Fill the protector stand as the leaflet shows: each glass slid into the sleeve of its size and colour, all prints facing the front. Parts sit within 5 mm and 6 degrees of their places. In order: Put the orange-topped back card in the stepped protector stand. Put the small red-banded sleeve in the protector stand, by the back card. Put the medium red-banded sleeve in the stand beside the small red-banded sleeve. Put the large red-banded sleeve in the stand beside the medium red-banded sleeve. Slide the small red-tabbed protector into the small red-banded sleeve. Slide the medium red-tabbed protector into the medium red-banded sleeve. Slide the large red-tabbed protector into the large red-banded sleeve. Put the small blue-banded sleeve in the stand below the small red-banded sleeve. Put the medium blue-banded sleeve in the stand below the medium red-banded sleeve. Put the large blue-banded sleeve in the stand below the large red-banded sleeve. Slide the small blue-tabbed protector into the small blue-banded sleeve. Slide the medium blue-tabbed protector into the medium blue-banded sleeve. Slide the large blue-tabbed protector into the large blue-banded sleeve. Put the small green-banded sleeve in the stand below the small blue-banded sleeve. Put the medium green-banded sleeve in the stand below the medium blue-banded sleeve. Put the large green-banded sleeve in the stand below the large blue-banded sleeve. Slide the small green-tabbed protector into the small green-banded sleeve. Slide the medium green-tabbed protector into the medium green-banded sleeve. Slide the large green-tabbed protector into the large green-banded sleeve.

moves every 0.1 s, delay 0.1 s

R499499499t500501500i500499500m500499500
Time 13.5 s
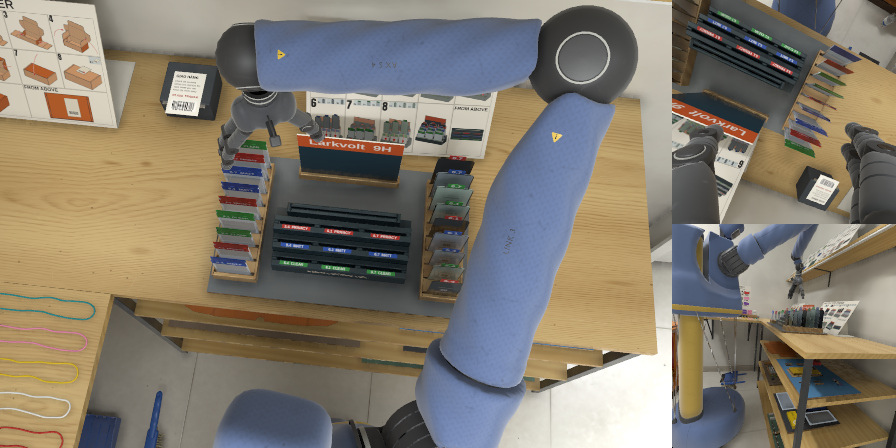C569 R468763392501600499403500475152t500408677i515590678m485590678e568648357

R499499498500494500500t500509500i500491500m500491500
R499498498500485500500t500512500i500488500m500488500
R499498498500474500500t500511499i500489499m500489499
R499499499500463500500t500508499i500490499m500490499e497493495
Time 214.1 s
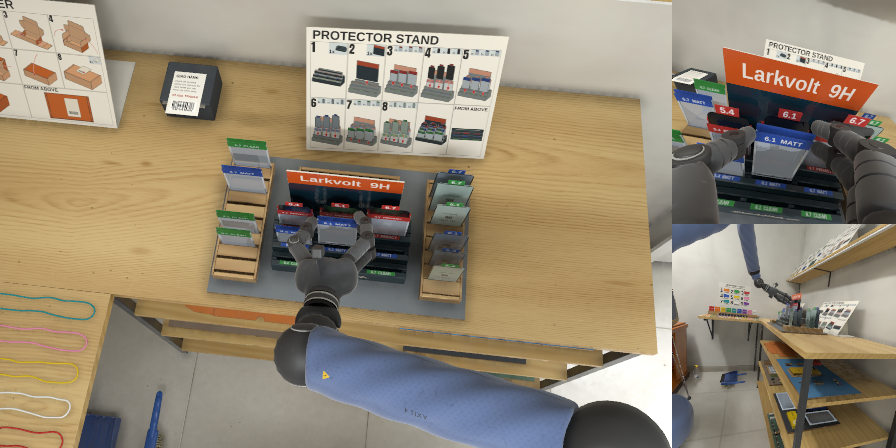C569 R499779357513543589599485493072t500452677i515545678m485548678e575683251

hold
R499499498500501499500
R499500497m500497499
R498501497
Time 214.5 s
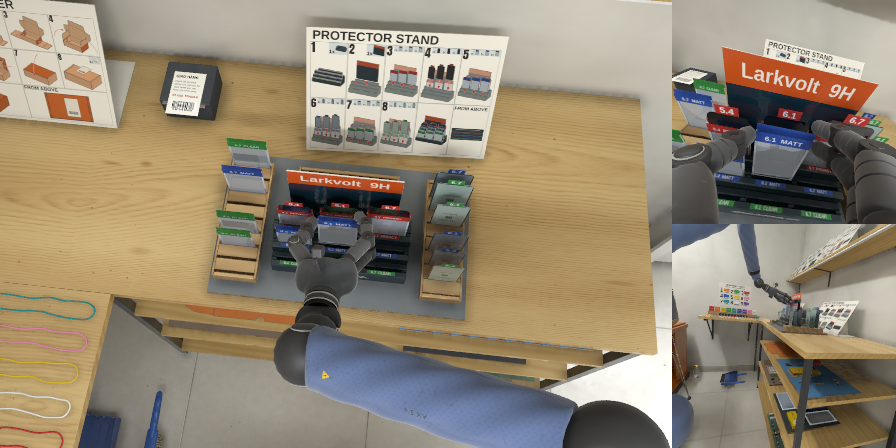C569 R499779357514543589598484492072t500452677i515545678m485548678e574683251

R499501497
R499501498
R499501498
R499501498
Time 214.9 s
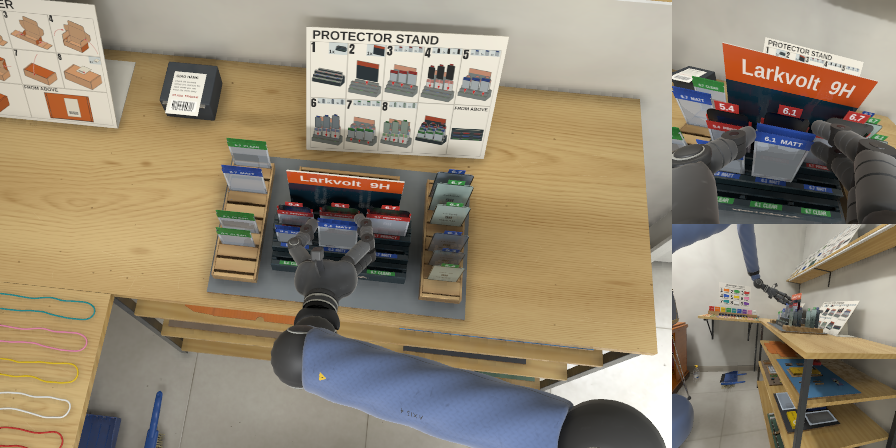C569 R499780356514543589598484492072t500452677i515545678m485548678e574684251

R499502498
R499504499
R499505499
Ri500499500
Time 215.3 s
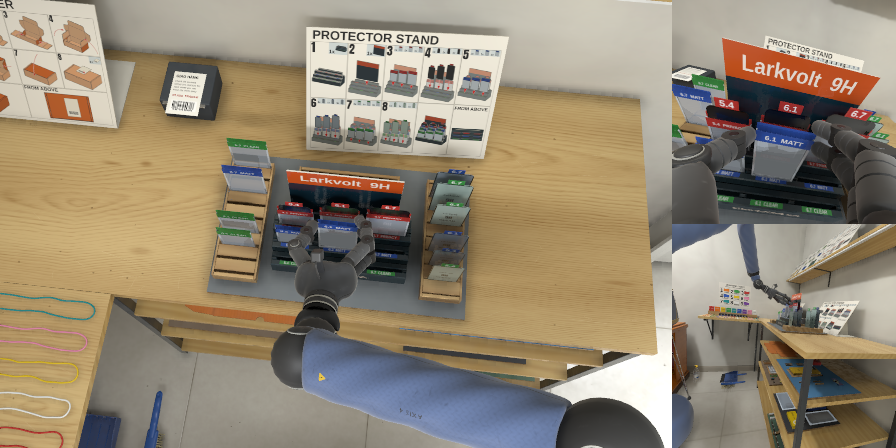C569 R499782356514543589598484492073t500452677i515546678m485548678e573684252

Rt500503500i500497500m500496500
Rt500505500i500495500m500495500
hold
hold
R498499499
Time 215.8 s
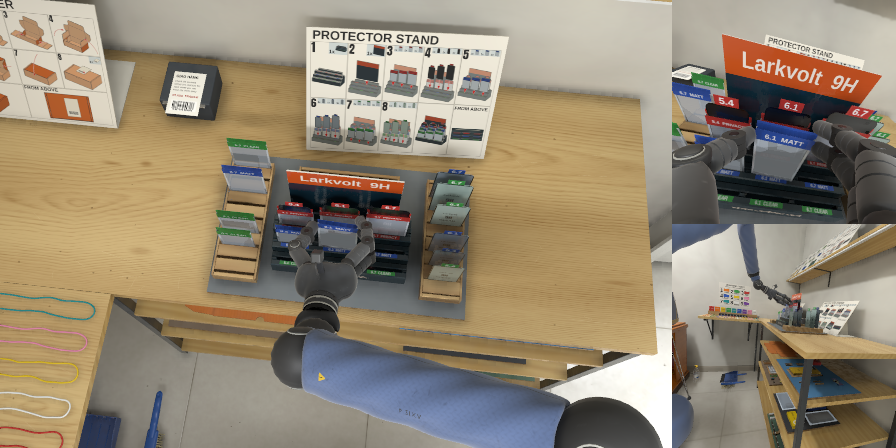C569 R499782356514543589598483492073t500452677i515547678m485548678e573685252

R498498499i500496500
R499496499t500504499
R499494499t500503499i500498499m500496500
R499494499
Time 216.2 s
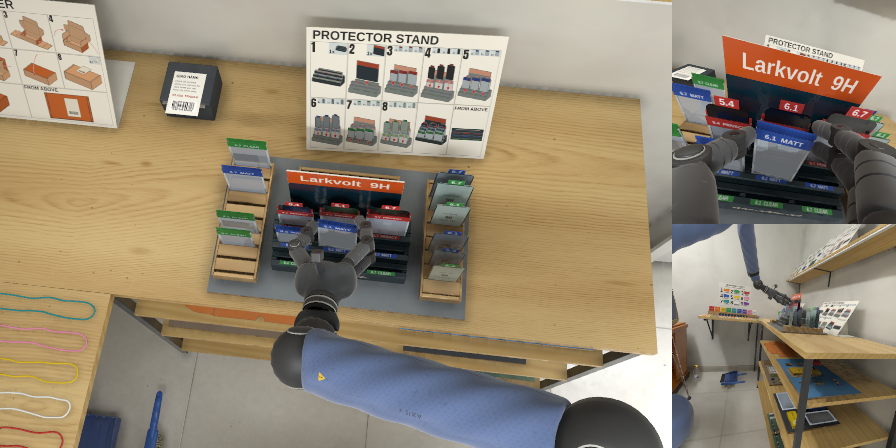C569 R499782356514543589598484492072t500452677i515545678m485548678e574684252

R499494499t500502500m500497500
hold
hold
Rm500496500
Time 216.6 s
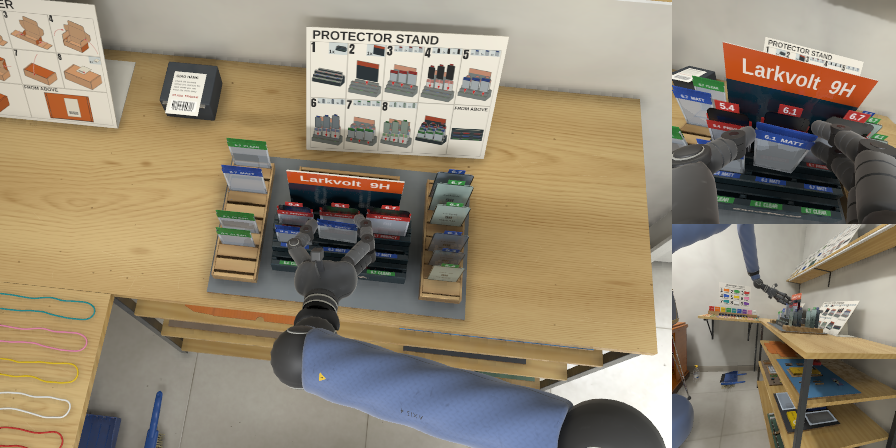C569 R499780356514543589598484492072t500451677i515545677m485548678e574684251

Rt500503500
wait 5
R499499497500498499500
R499499495500495499500
R499500494e513500497
R499500494i500500501m500497500
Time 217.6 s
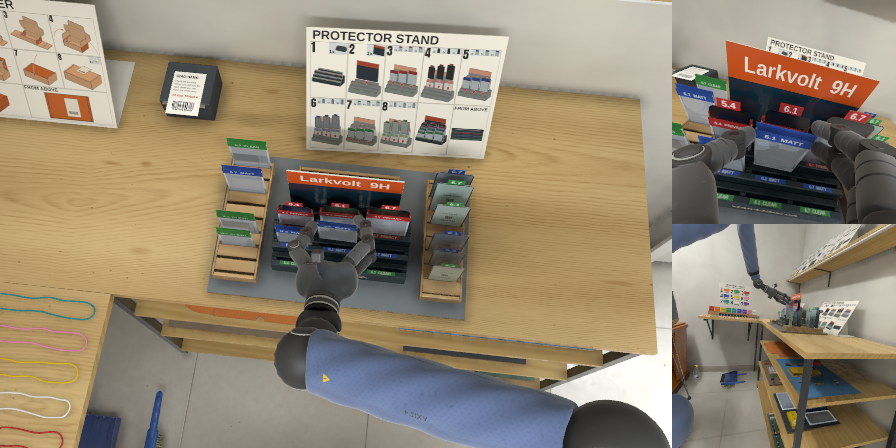C569 R499781355511543590598483496072t500451677i515545677m485548678e577683250

R497500495
R498501495
R499502497i500499500
R500503498
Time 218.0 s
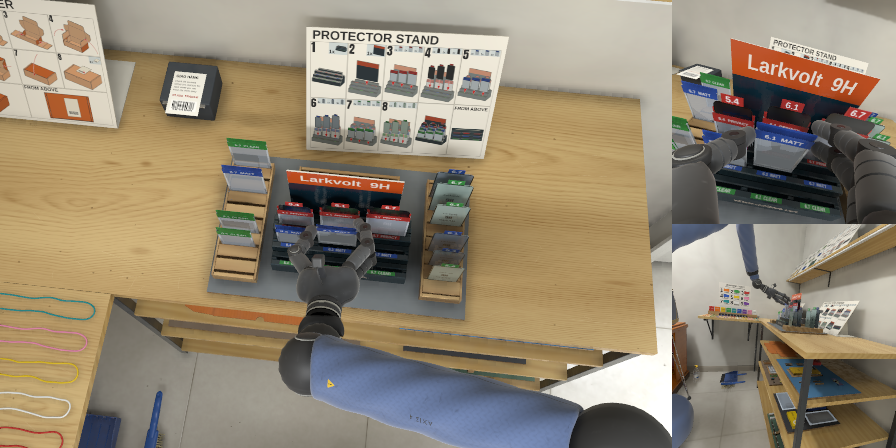C569 R498781353511543590598483496072t500452677i515545678m485548678e577683250

R499504499
R499504499
R499503498
hold
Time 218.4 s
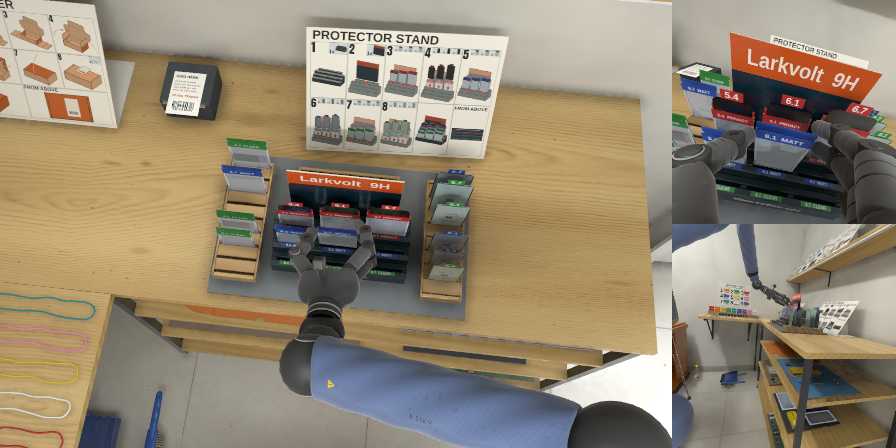C569 R499783353511543590598483496072t500452677i515545678m485548678e576684251

hold
R499500500
hold
R499499499
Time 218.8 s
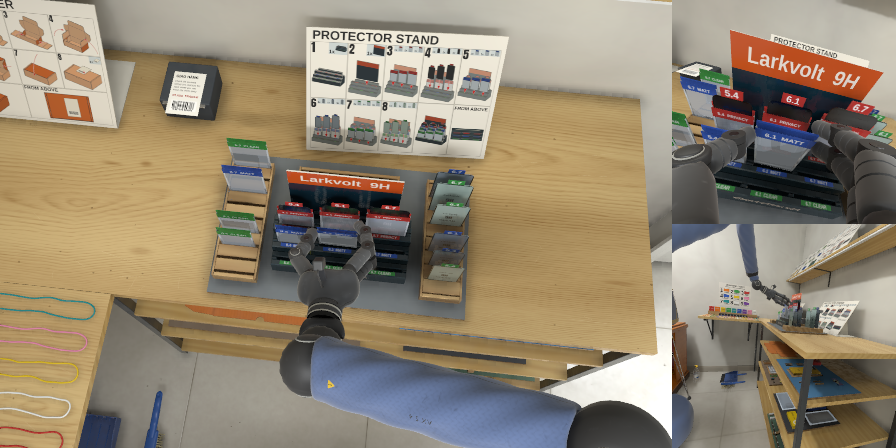C569 R499783353511543590598483496073t500452677i515545678m485548678e577684251

R499497499
R499494499
R499493499
R498494498
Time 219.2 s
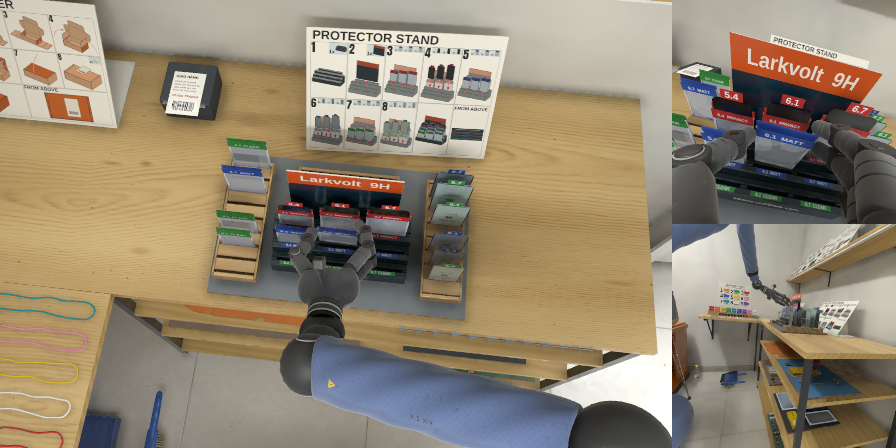C569 R499782353511543590598483496072t500452677i515545678m485548678e577684250

R498495498
Rt500502500
hold
Ri500500499
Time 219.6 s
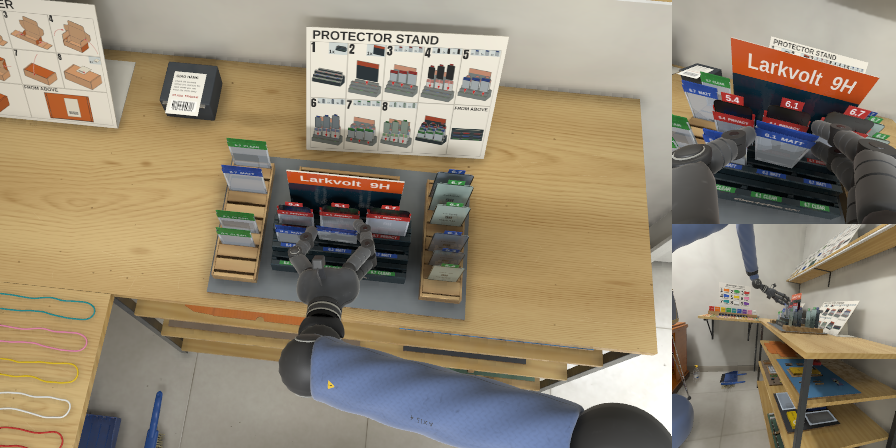C569 R499781353511543590598483496072t500452677i515545678m485548678e577683250

hold
R499498499
hold
Ri500500501
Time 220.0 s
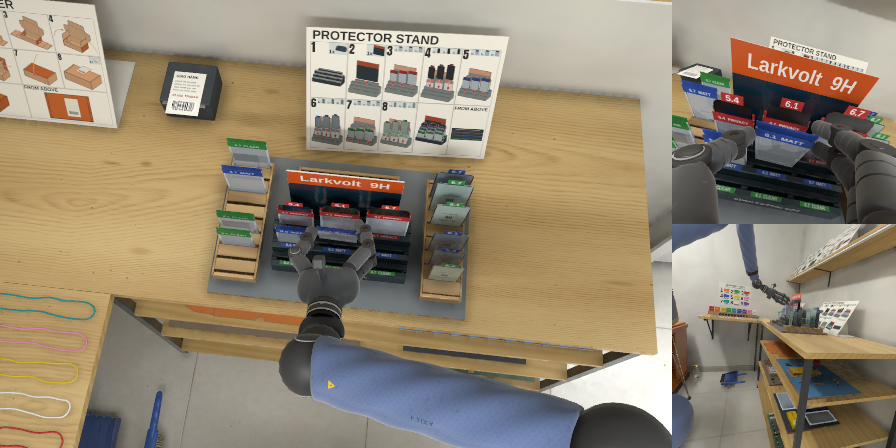C569 R499781353511543590598483496072t500452677i515545677m485548678e577683250

hold
R499499499
hold
hold
hold
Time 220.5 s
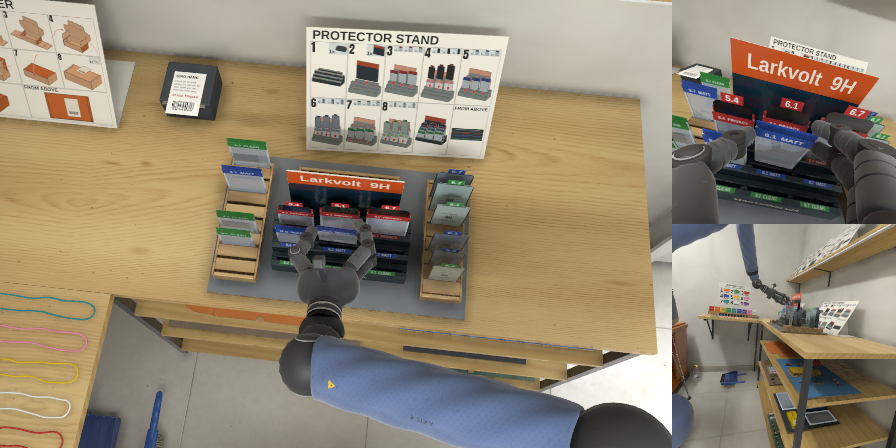C569 R499781353511543590598483496072t500452677i515545678m485548678e577683250

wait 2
R500497498500497501500
R500495496501495502500
R502494495
R500494495
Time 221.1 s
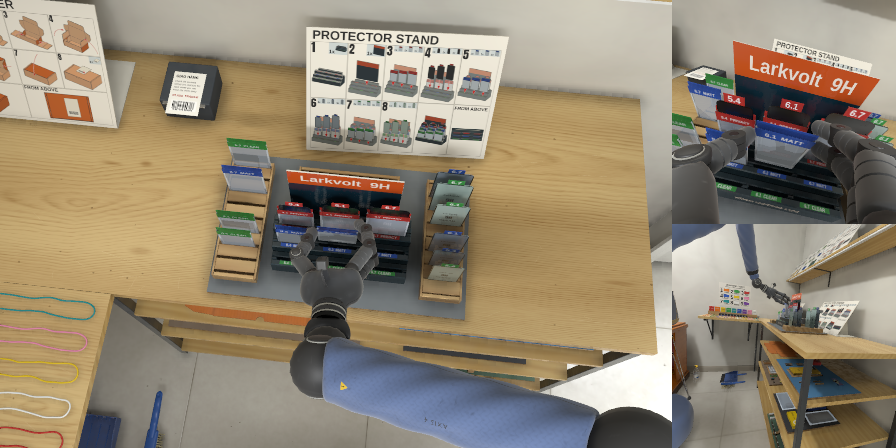C569 R499780352506542590599485500072t500452677i515545678m485548678e582683249

R499494496
R499495497
R500499498
R500502498
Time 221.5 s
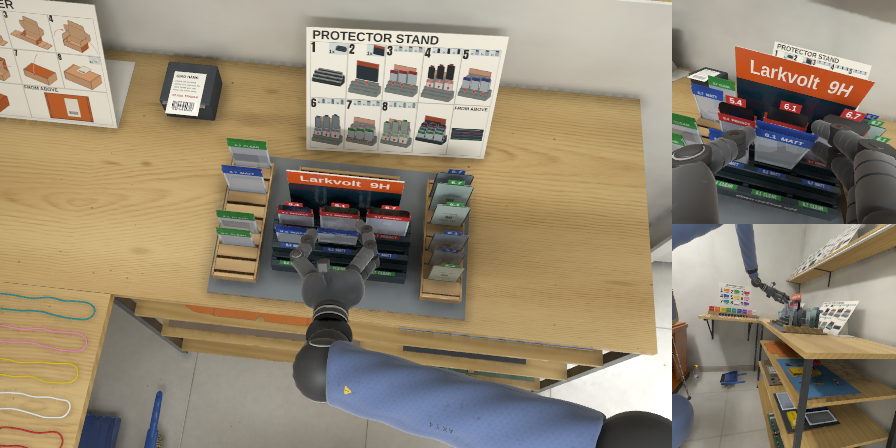C569 R499779352506542590599485501072t500452677i515545678m485548678e583683248

R499504499
R499504499
hold
hold
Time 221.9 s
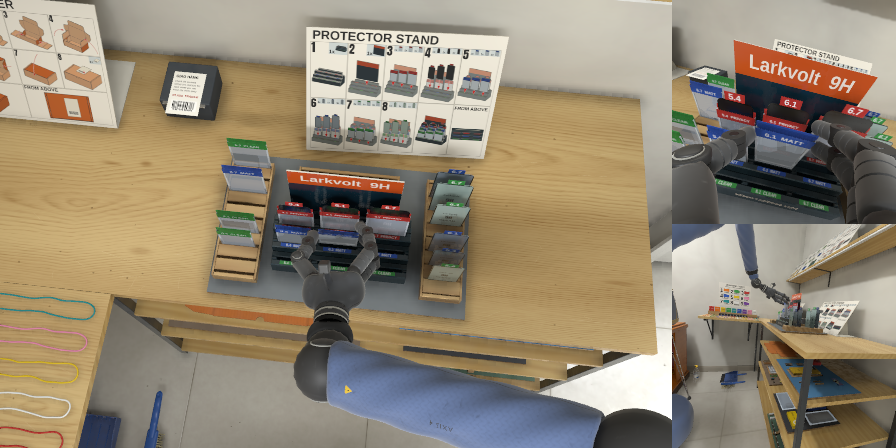C569 R499781352506542590599485501072t500452677i515545678m485548678e583684249

hold
R498497499
R498496499
R499495499
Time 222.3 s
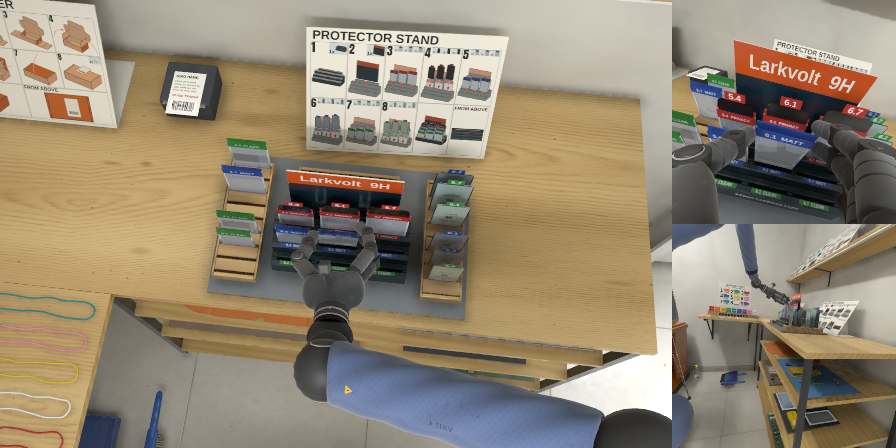C569 R499781352506542590599485501072t500452677i515545678m485548678e583684249

R499494498
R499494498
R499495499
hold
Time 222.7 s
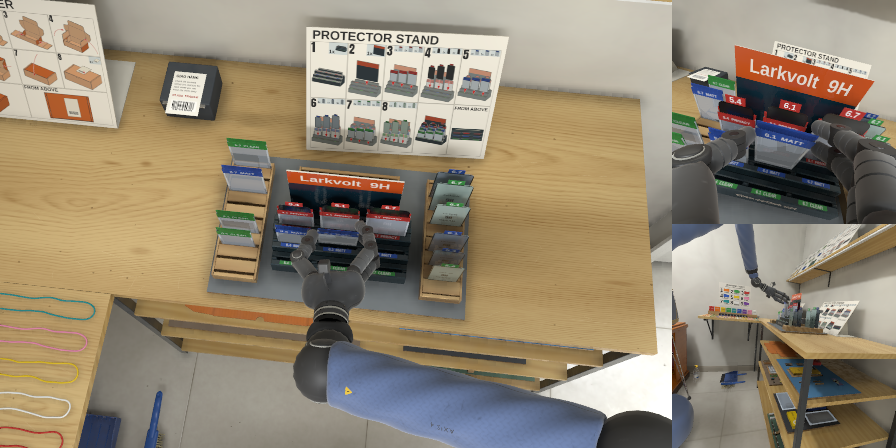C569 R499779351506542590599485501072t500452677i515545678m485548678e583683248

R499498499
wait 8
R498499498
R498500498
hold
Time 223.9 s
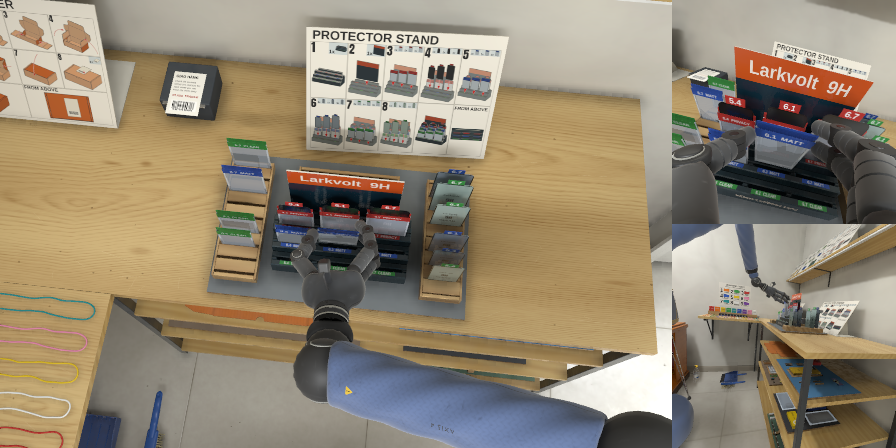C569 R499779351506542590599485501072t500452677i515545678m485548678e583683248

R499501498
R499503498e500502501
R499504499
R499504499
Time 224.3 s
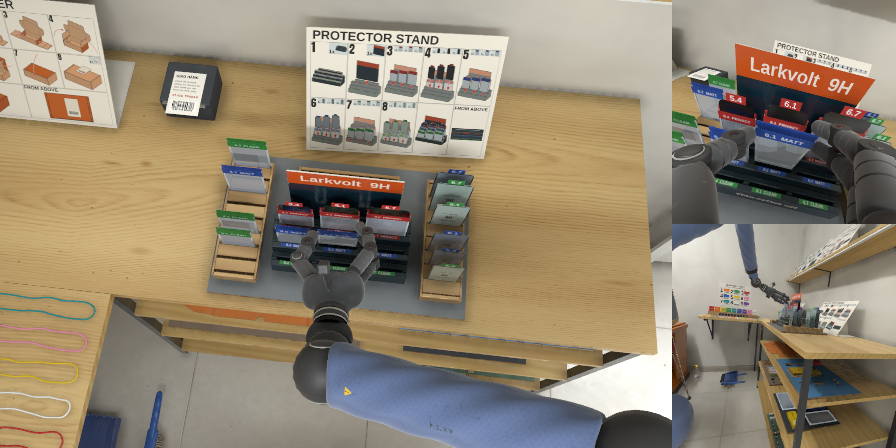C569 R499781351506542590599485501072t500452677i515545678m485548678e582683248

R499502499
hold
hold
hold
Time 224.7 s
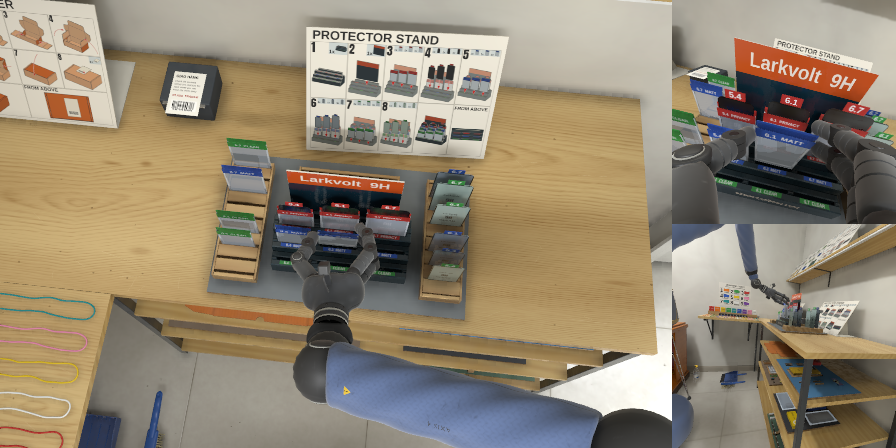C569 R499782351506542590599485501072t500452677i515545678m485548678e582683249

R499497499
R499496499
R499494499
R499494499
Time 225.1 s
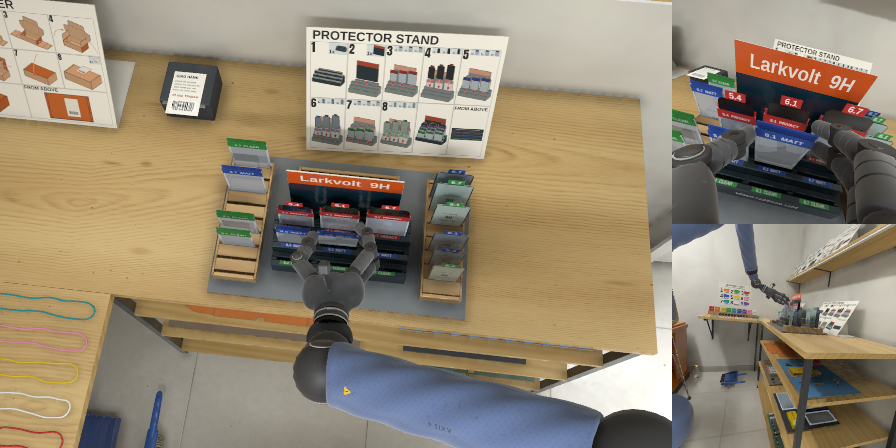C569 R499781351506542590599485501072t500452677i515545678m485548678e582683248

R499494499
R499495498
hold
hold
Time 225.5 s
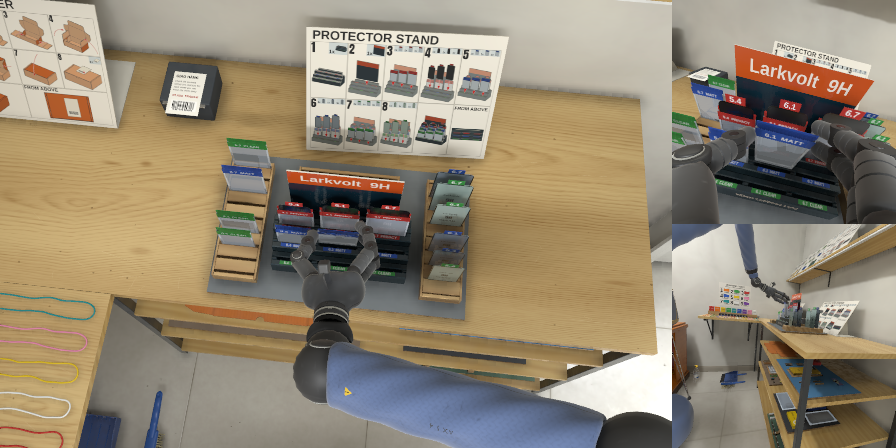C569 R499779351506542590599485501072t500452677i515545678m485548678e583682248

hold
R498498500498500500500
R498498502497500500500
R499499504496500499500
R499500505494500499500
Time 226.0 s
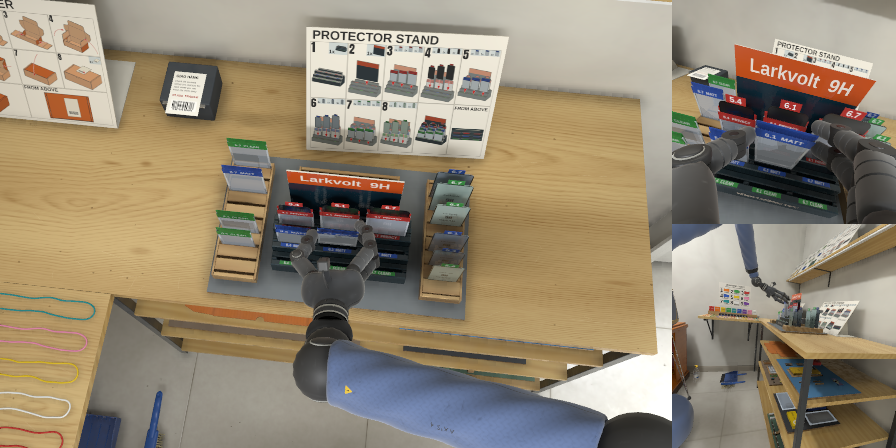C569 R499779352506545589599485501072t500452677i515545678m485548678e583682248

R498500506493501500500
R498500506493501500500
R498499505494501500500
R499499504495500500500
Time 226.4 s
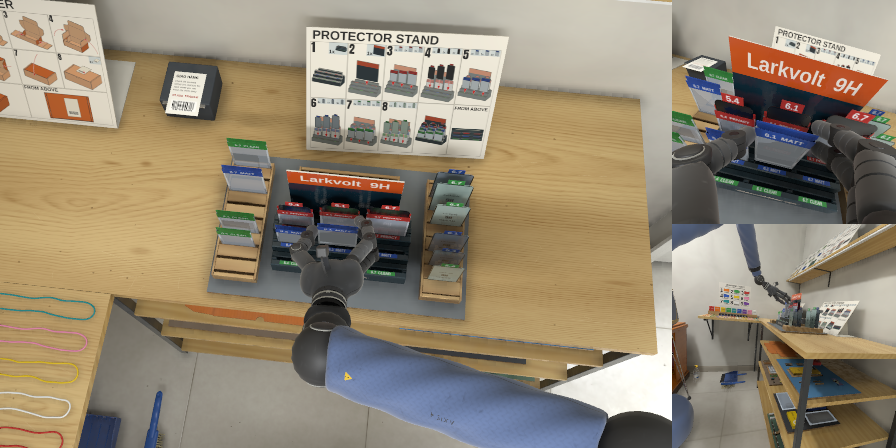C569 R499780355507554584599484501072t500452677i515545678m485548678e583683248

R499499503496500499500
hold
R498499500499500500500
hold
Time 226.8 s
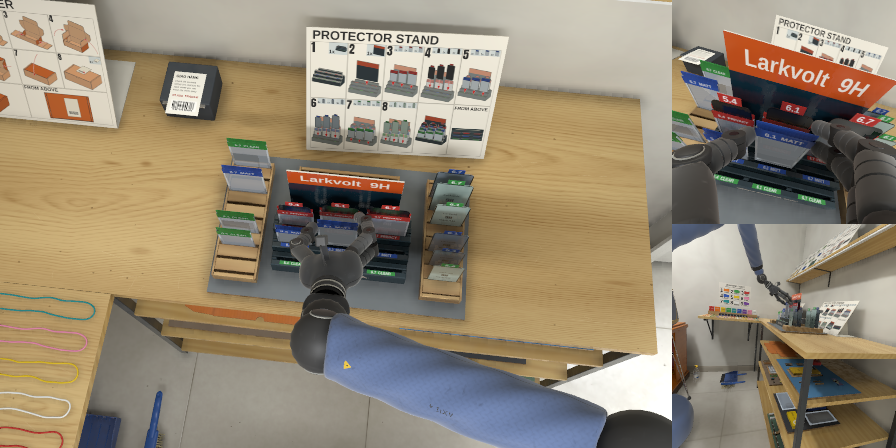C569 R499781356508558581599484502072t500452677i515545678m485548678e583683248

hold
hold
R499500498
hold
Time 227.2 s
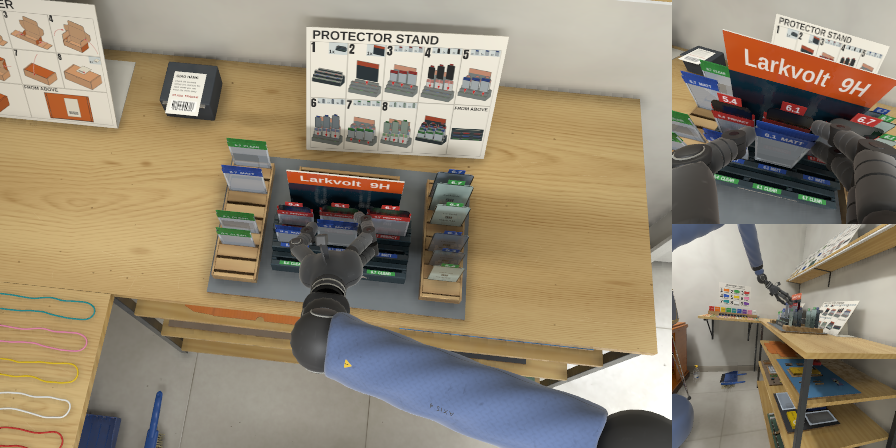C569 R499781356508558581599484502072t500452677i515545678m485548678e583683248

R500501498
R500502498
R499504499
R499504499
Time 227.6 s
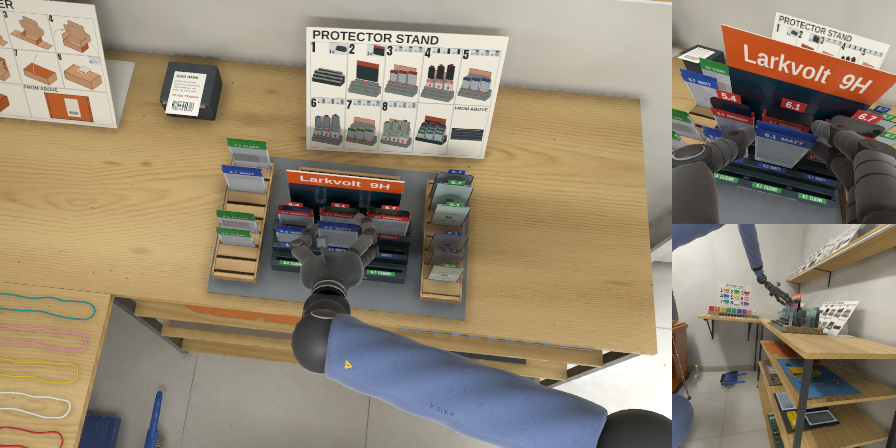C569 R499782356508558581599484502072t500452677i515545678m485548678e583684249

R499504499
R499504499
hold
R498500499
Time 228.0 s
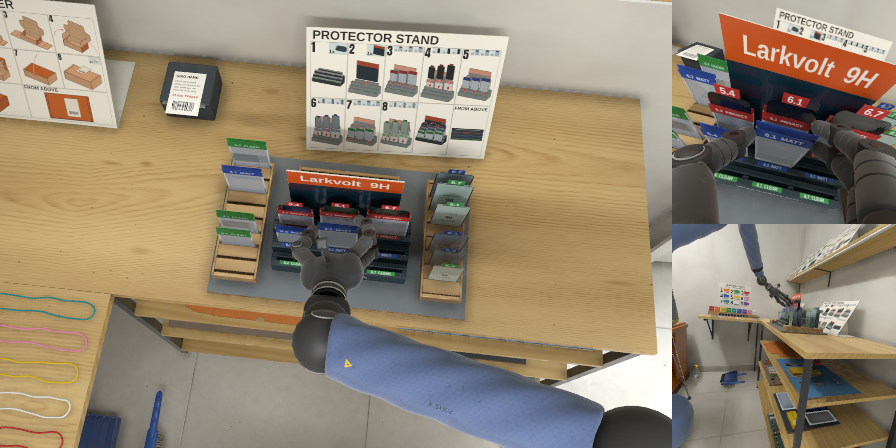C569 R499785356508558581599484502072t500452677i515545678m485548678e583685250

hold
hold
R499500499
R499502499
